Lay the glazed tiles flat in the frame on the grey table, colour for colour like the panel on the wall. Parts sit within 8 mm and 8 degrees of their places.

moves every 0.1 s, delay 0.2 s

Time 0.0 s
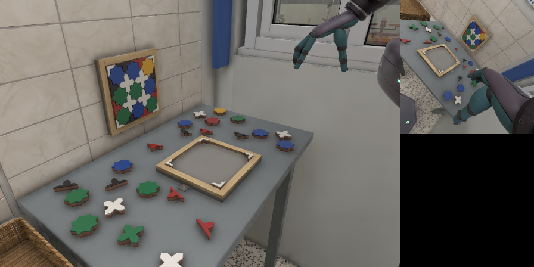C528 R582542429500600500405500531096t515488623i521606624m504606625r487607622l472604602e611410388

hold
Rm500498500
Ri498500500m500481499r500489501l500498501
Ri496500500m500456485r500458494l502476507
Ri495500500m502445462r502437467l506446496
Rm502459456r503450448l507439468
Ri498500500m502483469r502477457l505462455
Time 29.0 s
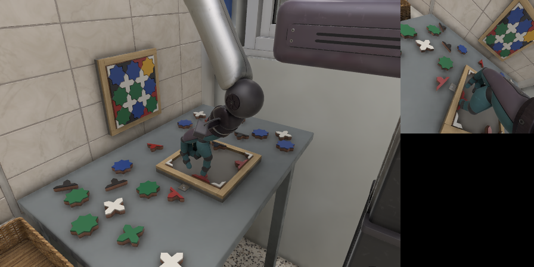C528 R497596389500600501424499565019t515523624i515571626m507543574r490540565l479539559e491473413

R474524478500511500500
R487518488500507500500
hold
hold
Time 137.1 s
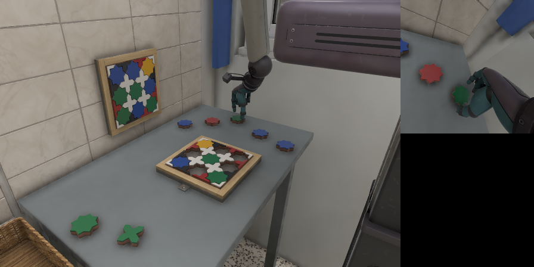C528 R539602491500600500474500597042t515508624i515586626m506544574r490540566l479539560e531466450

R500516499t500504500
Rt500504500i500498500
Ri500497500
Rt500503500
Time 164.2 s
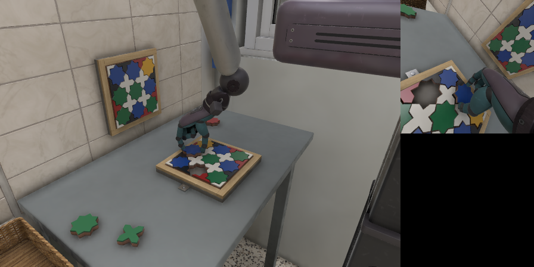C528 R495601422500600500403500524029t514515625i516574626m507545563r490543556l478542551e496466420

Ri500512500m500499506r500498505l501497503
Rt501496500i500507500r500499504l501498506
Rt501500500m500500506r500497504l501498505
R497494495500498500500t501502500m500499505r500498504l500500502
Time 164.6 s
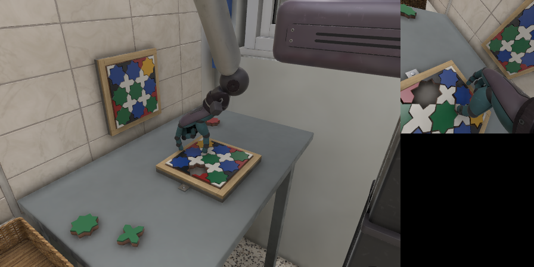C528 R495600422500600500403500524042t514507625i515584626m507544566r490542558l478541552e496466420

R489483486500495500500t500501500m500499504l500500502
R478479474500492500500m500500503r500500502
R468483462500489500500r500500502
R460491453500488500500l500500502
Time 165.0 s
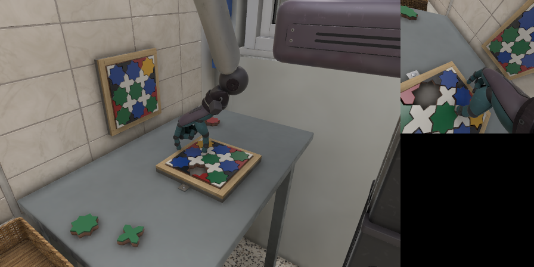C528 R494599421500600500403500522042t515508625i515586626m507543573r490540563l478539557e495464419

R456496449500488500500r500500502
R454498447500488500500r500501501
R454499447500488501500e483494458
R454499446500488501500l501500500e485495458
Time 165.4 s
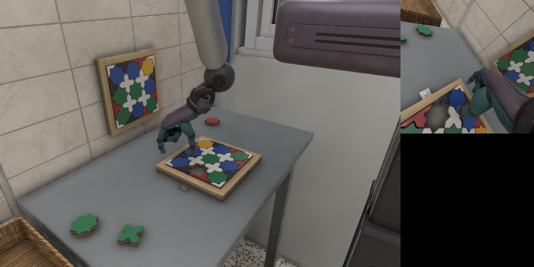C528 R483595408500600501401500511042t515508625i515586626m507544574r490540565l478539559e490458408

R455499446499487500500e487495458
R455499446499488500500e489495460
R455499447500488500500
R454499447500488500500
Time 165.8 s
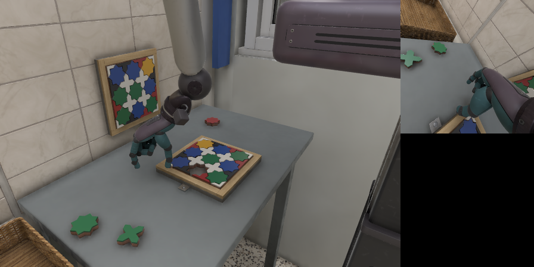C528 R469595391500600501400500497042t515508625i515586626m507544574r490540566l479539559e486457395

R454498446500488501500
R454500447500488501500
R455502447500487501500
R460510453500488500500
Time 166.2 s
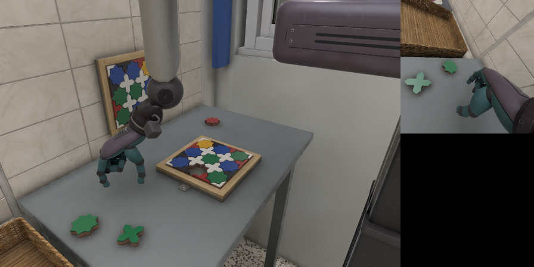C528 R454595374500600500401500484042t515508625i515586626m507544574r490540566l479539559e483456383

R469519463500489500500
R480522476500492500500
R490516487
hold
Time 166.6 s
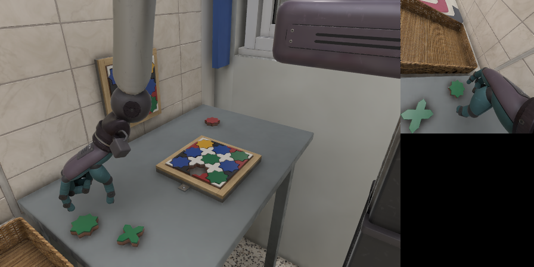C528 R441598359500600501404500471042t515508625i515586626m507544574r490540566l479539559e482460376

hold
hold
hold
R501508500t500504500i500497500
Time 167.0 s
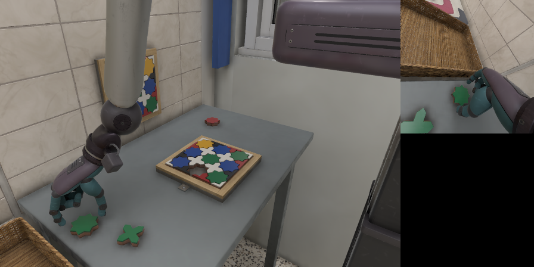C528 R438602355500600501405500468042t515508625i515586626m507544574r490540566l479539559e481464375

R502515501
R502516501i500497500
Rt500503500i500496500
R501504500t500503500i500496500
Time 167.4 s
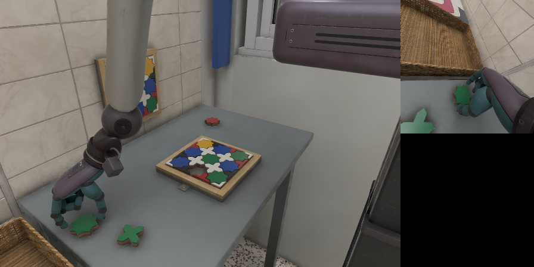C528 R438605355500600500405500468038t515511625i515583626m507544574r490540566l479539559e481466375

Rt500503500i500496500
Rt500503500i500495500
Rt500504500i500495500
Rt500504500i499494500
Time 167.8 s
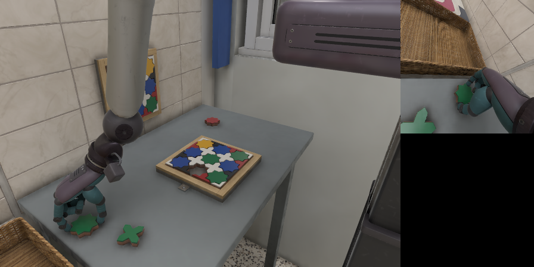C528 R438607355500600500405500468032t515514625i515579626m507544574r490540566l479539559e480469375

Rt500499500i499497500
Rt500505499i500494499m500500499
R501497500t501511499i502489498m500500497r500500497l500500498
R502488500t501516498i502486497
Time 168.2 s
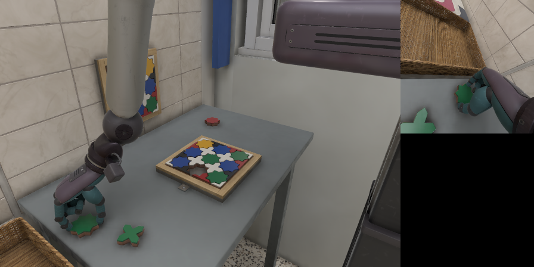C528 R438607355500600500405500468030t515515625i514575626m507544574r490540566l479539559e480469375

R503477502m500500497r500500497l501500497
R510468507499499500500t501516497i502485497m500500497r500500497
R521466514499497500500m500500497l501500498
R534473524500496500500t501516497m500500497r500500497l500500498
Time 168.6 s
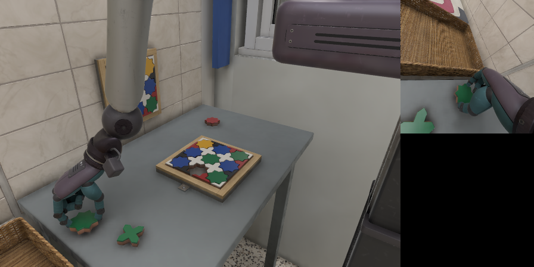C528 R438604355500600500405500468027t515516625i515573625m507544571r490540563l479539557e481466375

R545483531500495500500
R553492536500495500500m500500497r500500497l500500498e508489533
R556497538500494500500e508495535
R557499538500494500500m500500497r499501498l500501498e509499536
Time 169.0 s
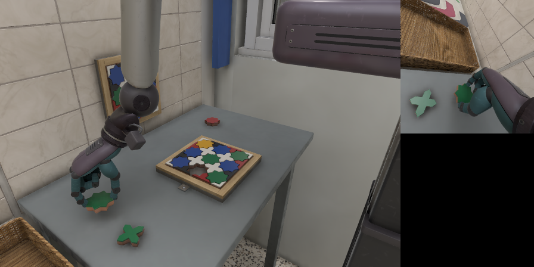C528 R448595363500600500407500464027t515517624i516574626m507544567r491540560l479540554e483457382

R557499538499494500500e510501537
R558499539499495500500
R558499539499495500500m500501498r500501499l500501499
R558500539500495500500
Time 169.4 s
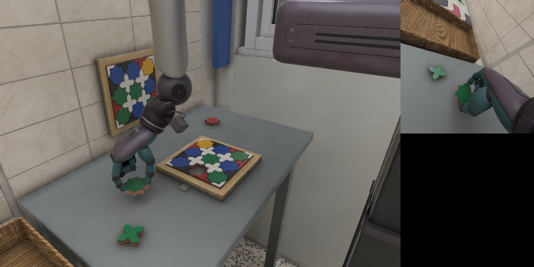C528 R465595375500600500409500458027t515517624i516574626m507544564r490541558l479541552e485456393

R557500539500495500500
R557500539500494500500r500501499l500501499
R556500538500495500500
R550505533500495500500
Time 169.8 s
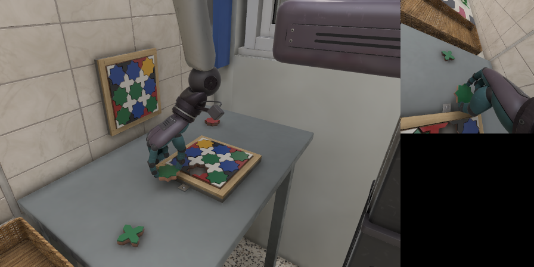C528 R483595388499600500412499453027t515517624i516574626m507545562r490542557l478541552e489457404

R540509527500496499500
R527509517
hold
hold
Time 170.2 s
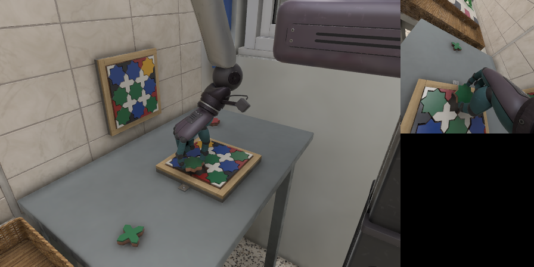C528 R497597399500600500414500449027t515517624i516574626m507545562r490542556l478542551e494461415

hold
hold
R501502500
R501504500500501500500
R502507500
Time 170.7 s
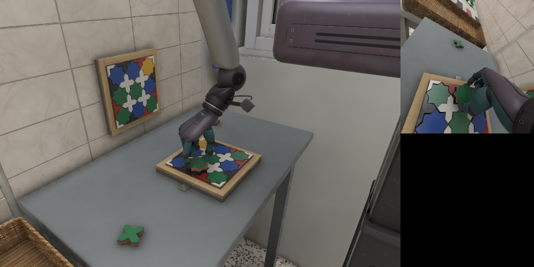C528 R499598400500600500415500448027t515517624i516574626m507545562r490542556l478542551e495463417

R502508500
R501506500
R501504500
hold
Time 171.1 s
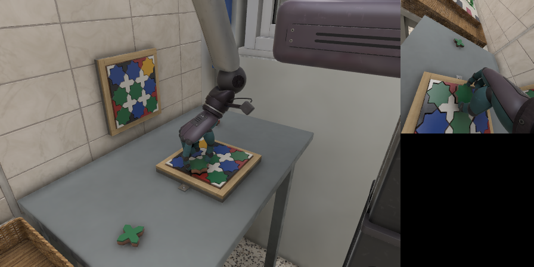C528 R499600400500600500414500449027t515517624i516574626m507545562r490542556l478542551e495465418

hold
R501499500500500501500
R501499500
hold
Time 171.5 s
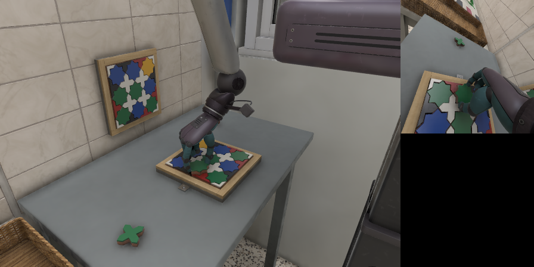C528 R499601400500600500414500449027t515517624i516574626m507545562r490542556l478542551e495466418

Rt501512499i500488498r500501500
Rt501504500i500496500r500501500
Rt500499500i500501500r500499500
Rt500497500i501503500r500499500
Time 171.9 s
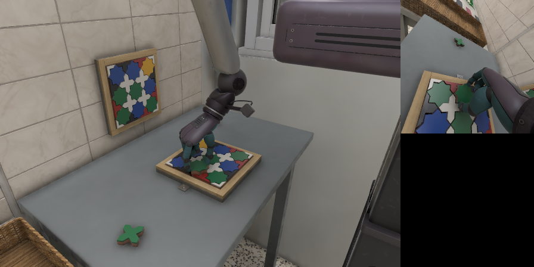C528 R499601400500600500414500449028t515517625i515574626m507545562r490543556l478542551e495466418

Rt500495500i501505500
Rt500492500i500509500m500499505r500499504l500498503
Rt500496500i499507500m500498507l501497505
Rm500498508r500499507l500499503
